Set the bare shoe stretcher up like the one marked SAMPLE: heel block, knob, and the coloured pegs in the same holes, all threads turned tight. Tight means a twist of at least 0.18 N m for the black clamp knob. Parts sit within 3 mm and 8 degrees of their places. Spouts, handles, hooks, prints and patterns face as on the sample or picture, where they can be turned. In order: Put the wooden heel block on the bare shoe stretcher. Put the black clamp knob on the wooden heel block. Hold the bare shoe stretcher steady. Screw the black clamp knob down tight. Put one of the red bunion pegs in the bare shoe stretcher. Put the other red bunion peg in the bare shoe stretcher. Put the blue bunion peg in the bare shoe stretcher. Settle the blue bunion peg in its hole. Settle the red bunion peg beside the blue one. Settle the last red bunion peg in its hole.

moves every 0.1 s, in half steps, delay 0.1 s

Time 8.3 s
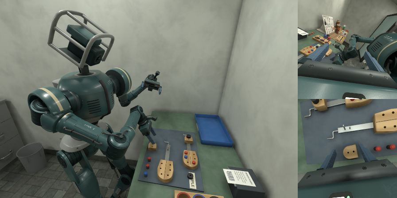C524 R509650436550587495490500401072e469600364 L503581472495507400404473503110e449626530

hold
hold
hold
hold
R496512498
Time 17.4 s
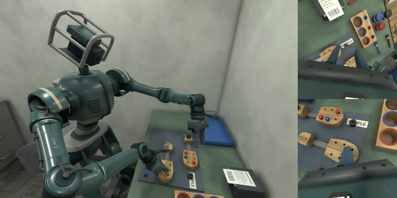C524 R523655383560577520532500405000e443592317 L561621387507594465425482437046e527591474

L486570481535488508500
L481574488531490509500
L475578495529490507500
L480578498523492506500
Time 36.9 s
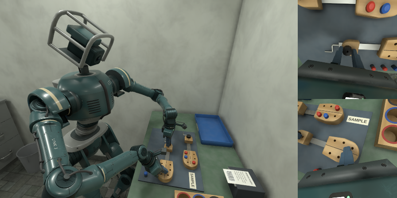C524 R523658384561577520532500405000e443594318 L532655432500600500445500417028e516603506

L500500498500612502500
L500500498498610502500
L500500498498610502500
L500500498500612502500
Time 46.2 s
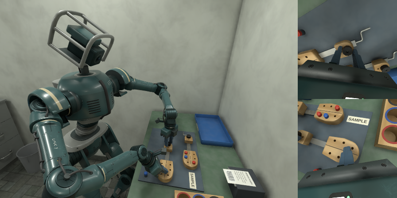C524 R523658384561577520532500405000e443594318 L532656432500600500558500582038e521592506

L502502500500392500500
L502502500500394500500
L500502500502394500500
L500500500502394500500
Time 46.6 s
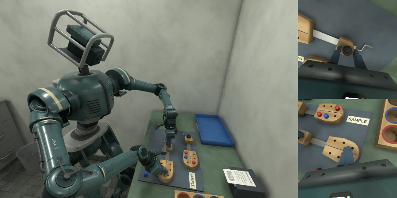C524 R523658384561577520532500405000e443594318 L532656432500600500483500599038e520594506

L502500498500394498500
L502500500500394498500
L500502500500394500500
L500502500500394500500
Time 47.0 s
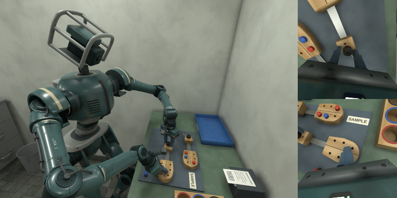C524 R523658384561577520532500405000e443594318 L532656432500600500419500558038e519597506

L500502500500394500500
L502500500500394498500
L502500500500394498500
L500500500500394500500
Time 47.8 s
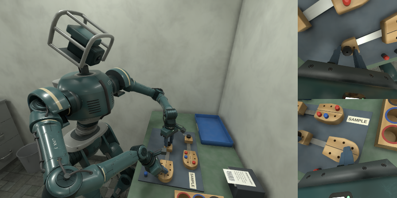C524 R523658384561577520532500405000e443594318 L532656432500600500440500420038e516603506

L500502498500392500500
L500500500500394498500e494512499
L500500500500396498500
L502502500500394500500
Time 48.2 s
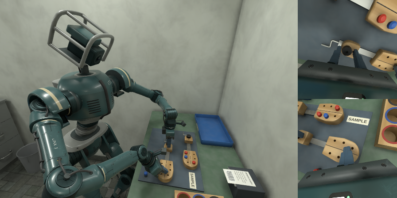C524 R523658384561577520532500405000e443594318 L532656432500600500514500401038e514607505

L502502500500394500500
L500500500502394500500
L500500500502394500500
L500502500500398500500
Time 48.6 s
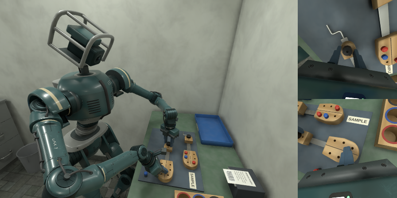C524 R523658384561577520532500405000e443594318 L532656432500600500580500440038e512611504

L500502498500414500500
L502500500500442500462
L502500500500488500500
L502500500500534500500
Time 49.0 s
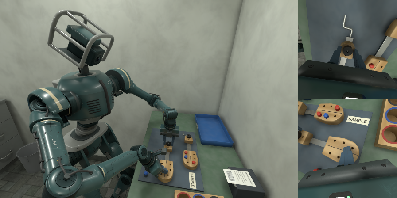C524 R523658384561577520532500405000e443594318 L532656432500600500599500489028e510614503

L500500500500572500500
L500500500500594500500
L500500500500606500500
L502500500500608500500
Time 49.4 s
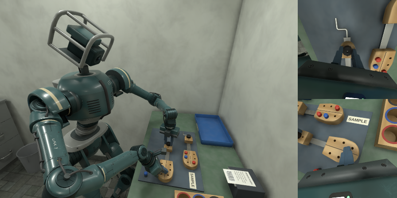C524 R523658384561577520532500405000e443594318 L532656432500600500585500447027e512611504

L502500498500606502500
L502500498500606502500
L500500498500606502500
L500500498500606502500
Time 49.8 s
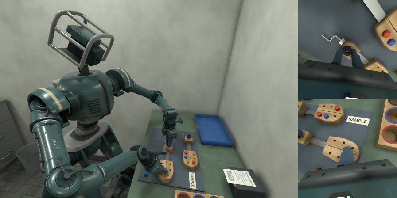C524 R523658384561577520532500405000e443594318 L532656432500600500513500401027e515605505

L500500498500608502500
L500500498500606502500
L500500498500606502500
L500500498500606502500
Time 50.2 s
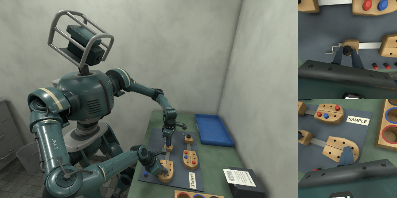C524 R523658384561577520532500405000e443594318 L532656432501600500439500421027e517602506

L500500498500606502500
L500500498500608502500
L500500498500606502500
L500500498500606502500
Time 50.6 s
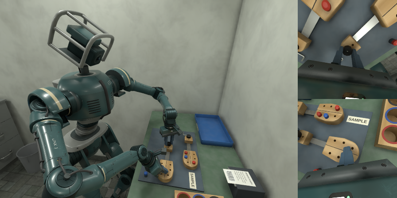C524 R523658384561577520532500405000e443594318 L532656432501600499401501487027e518598507

L500500498502606502500
L498500498502608502500
L498500498502606502500
L498500498502606502500
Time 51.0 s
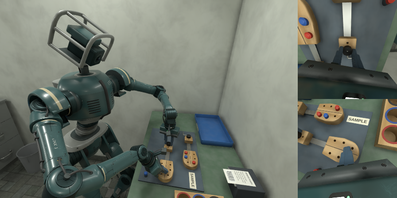C524 R523658384561577520532500405000e443594318 L532656432501600499420501559027e520595507

L500500498502608502500
L500502498502608502500
L500500498502608502500
L500500498502602502500
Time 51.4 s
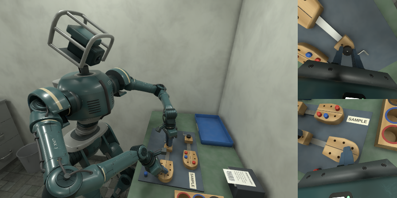C524 R523658384561577520532500405000e443594318 L532656432501600499485501599027e521593507

L500500498502584502500
L500500498502562502500
L500500498502534502500
L500500498502514500500
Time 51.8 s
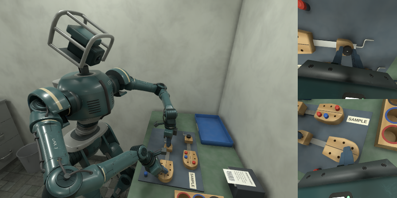C524 R523658384561577520532500405000e443594318 L532656432500600499538501592027e521592506

hold
hold
R500490500 L500500500500502500517
R494472503498498502500 L500498500
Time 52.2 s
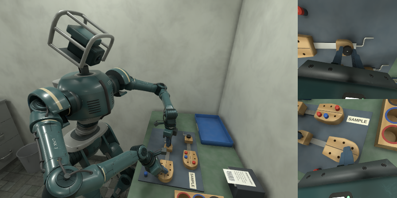C524 R523658384561577520532500405000e443594318 L532656432500600500540500592027e521591506

R474458517498490500500 L500482500500498500500
R445464534500480500534 L500464500500494500500
R424478546500472502500e482482482 L502462502496484502500
R417496549500470502500e485490488 L506472501492474505506
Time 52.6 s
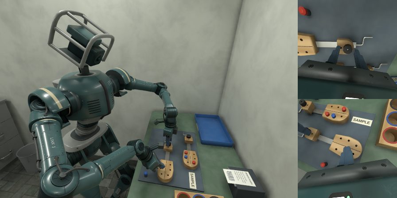C524 R517651387559577524538500408001e441590315 L532652432500600499539501592044e522590507

R426510546498472502500e487500491 L506480501490468505500
R443522534498478502500e489510495 L506484501490466505500
R468528520500488500500e494514501 L506486503491464507500
R489530507e496516502 L506490503489464507500
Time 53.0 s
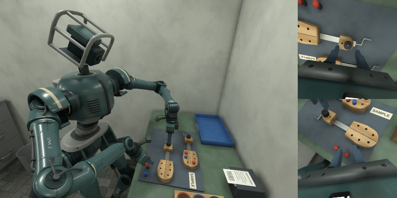C524 R501653397551578535557500418034e438591313 L533647432497600492515509598050e520588511

R500518500e498510502 L506492501489464507500
Re498504500 L506494501490466505500
L506492501490466505500
L506494503488464505500
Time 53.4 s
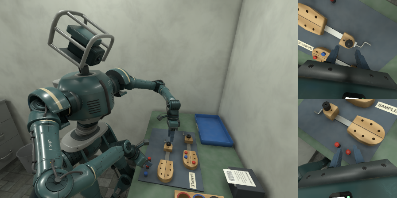C524 R500656397552578536557500418034e438592314 L534645433495599484492516598050e518588514

L508494503489464507500
L508494503491466507500
L508494501490466505500
L508496501488464505500
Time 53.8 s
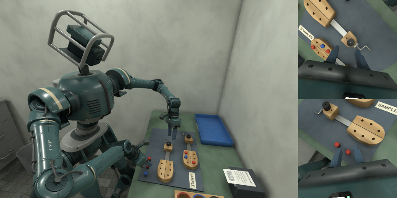C524 R500656397552578536557500418034e438592314 L536643433496596474463523590050e515587520

L506496501488466505500
L508496503491466507500
L508496503491464507500
L508494503488464505500
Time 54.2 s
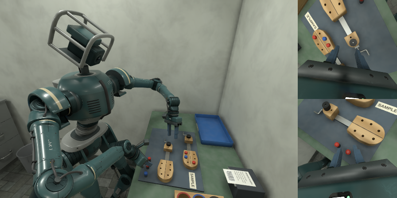C524 R500656397552578536557500418034e438592314 L538642434499594466440527575050e513586524

L508494503488466505500
L508494503490466505500
L510496501490466505500
L510496503489466507500
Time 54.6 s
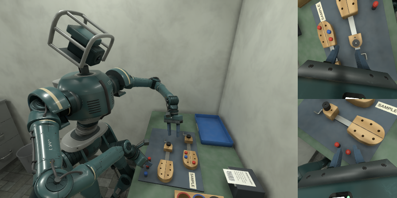C524 R500656397552578536557500418034e438592314 L540641434506591459422529555050e510586527

L508496503489466507500
L508494503490466505500
L509494505490464505500
L508494503488464505500
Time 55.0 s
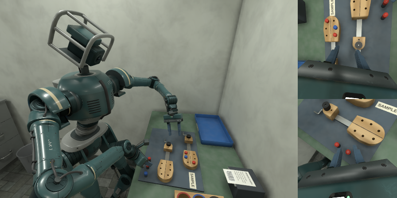C524 R500656397552578536557500418034e438592314 L541640435511589455410529534050e508585530

L510496503488466505500
L511496505491466507500e495490509
L511494505491466507500
L511494505490464505500
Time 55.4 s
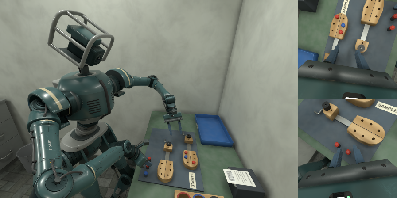C524 R500656397552578536557500418034e438592314 L544639436520585452403525504050e506583532

L509496505490464505500
L509496505488464505500
L511494505489466507500
L511494505489466507500
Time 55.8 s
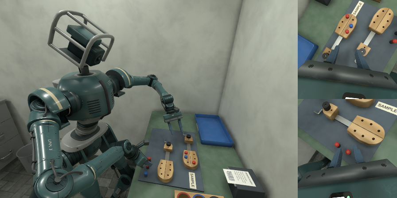C524 R500656397552578536557500418034e438592314 L546638437530583452405520476050e505583534

L509496505490466505500
L509496505490464505500
L511494507490464505500
L511496507489464507500
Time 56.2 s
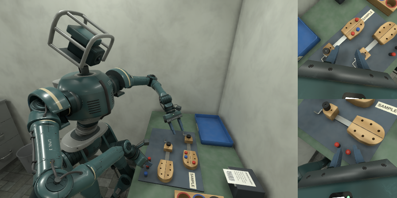C524 R500656397552578535557500418034e438592314 L548637438538581455414513451050e504583534

L509496507489466507500
L509496505490466505500
L509496505492470505500
L507496505492474505500
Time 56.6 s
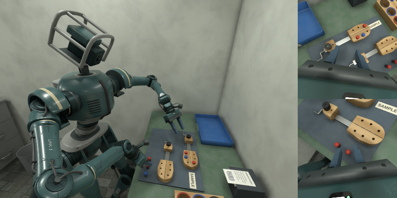C524 R500656397552578535557500418034e438592314 L550636439545579459428505431050e504585534

L505498506494480503500
L504498502496484502500
hold
L500500500498498500500
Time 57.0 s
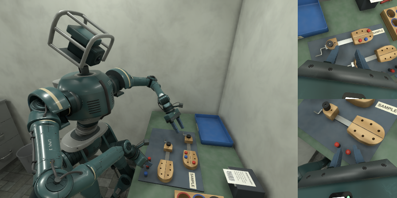C524 R500656397552578535557500418034e438592314 L551635440549579463439500421050e505586533

hold
L500500502500500500500
R500502500
R500510502
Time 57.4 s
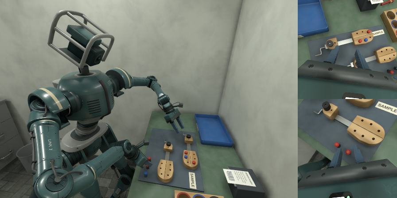C524 R500656397552578535557500418034e438592314 L551635440549579462439500421050e504585533

R500520504
R500522504
R500518502
R500510500
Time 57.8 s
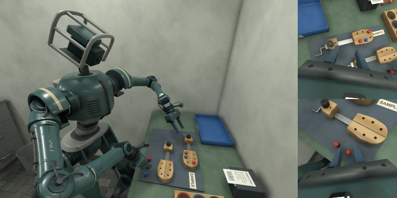C524 R500660398551578535557500418034e438595315 L551635440549579462439500421050e505585533

hold
hold
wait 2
R500500500500500500466
hold
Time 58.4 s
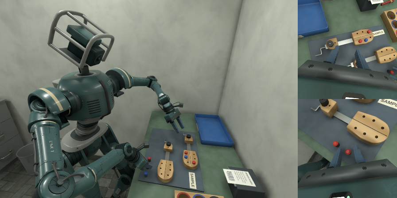C524 R500661398551578536557500418031e438595315 L551635440549579462439500421050e505585533

hold
hold
hold
hold
R500490500
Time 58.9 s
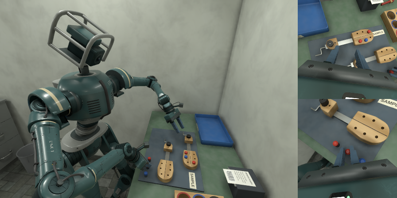C524 R500661398551578536557500418017e438595315 L551635440549579462439500421050e505585533

R500468500
R511446493500504500500
R530432481500514502500e513456493
R551440466500524502500e516462496
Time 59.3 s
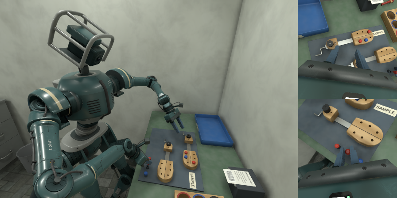C524 R503651396553578533553500415017e439590313 L551635440549579462439500421050e505585533

R568464455500532500500e517480504
R575488450500536500500e517498510
R579496447500538498500e522502516
R568508455500534500500
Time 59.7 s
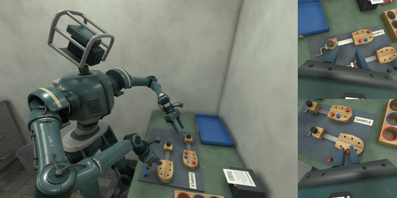C524 R519646386559578519530500405017e443587315 L551635440549579462439500421050e504585533

R552518464500526500500
R530526479500516500500
R513526489
R504520498500502498500
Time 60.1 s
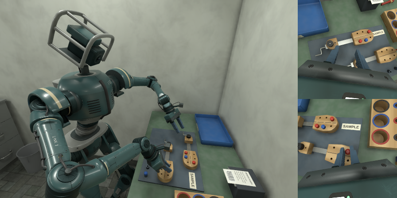C524 R526651380561578511517500402017e445591318 L551635440549579462439500421050e504585533

hold
R498502500
hold
hold
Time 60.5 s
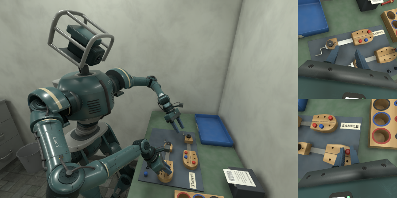C524 R526652380562578511517500401017e445592318 L551635440549579462439500421050e504585533

hold
R502506500
R502512500
R500514502
R500514500
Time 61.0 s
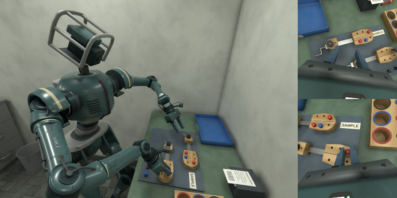C524 R526654380562578511517500402017e445593319 L551635440549579462439500421050e504585533

R500514500
R500514500
R500512500
hold
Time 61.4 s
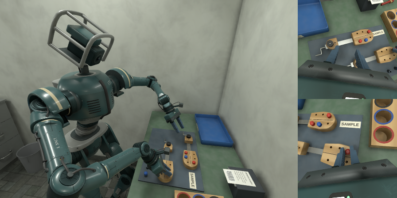C524 R526656380562578511517500402017e445594319 L551635440549579462439500421050e504585533

hold
R498516498
R498524498
R498530498
R498530498
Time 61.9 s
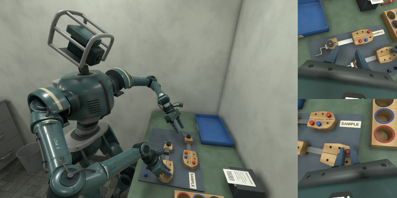C524 R526657381563577511518500402017e444595319 L551635440549579462439500421050e504585533

hold
hold
R498512498
R498502498
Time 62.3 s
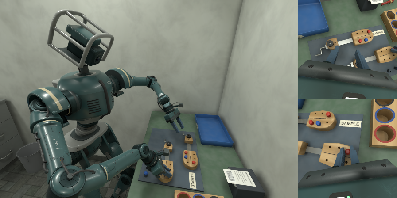C524 R526657381563577511518500402017e444596319 L551635440549579462439500421050e504585533

R500498498e508488501
R500498498500500502510
hold
hold
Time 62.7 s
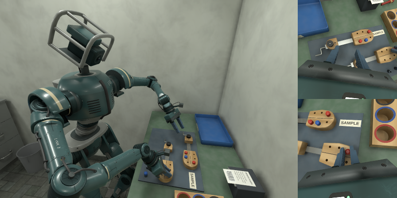C524 R526657380562578511518500402022e445594319 L551635440549579462439500421050e504585533

hold
R500496500
R498480502
R493466509500498500500
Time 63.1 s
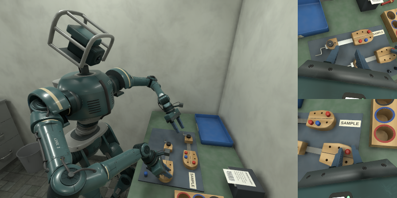C524 R526656380562578511518500402027e445593319 L551635440549579462439500421050e504585533

R475466533500488500500
R454478559498476500507
R440490577498468500500e506494501
R434498583500464500500e509496505
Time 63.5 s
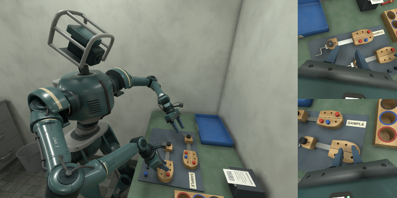C524 R521651387560578516526500403027e445592318 L551635440549579462439500421050e504585533

R433502586500464500500e511502509
R436506579500466502500
R450520562500474502500
R466534542502482500500
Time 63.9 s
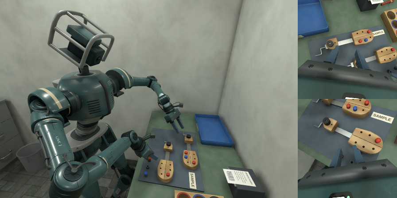C524 R506651406553578532552500415034e448593321 L551635440549579462439500421050e505585533

R484538520502490500500
R495534507
R498528502
R500522500
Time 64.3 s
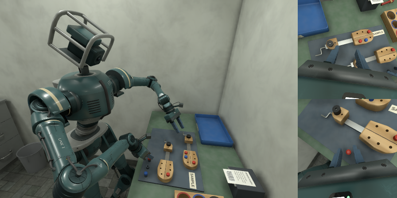C524 R502659410551578536557500418034e446598323 L551635440549579462439500421050e505585533

R500514500
hold
hold
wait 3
R502500498500500500466
